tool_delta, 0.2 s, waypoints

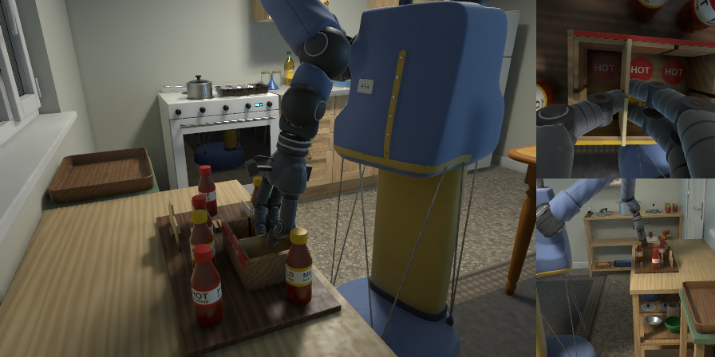R -5 357 639, -24 97 0, -36 -9 93, 0, tips 0 -11 176, 15 10 178, -15 9 178. Base. Camera 443, -1 35 94, 100 3 0

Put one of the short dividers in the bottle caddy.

R500500503501499501504t500496500i500504500m500504500 B500500500
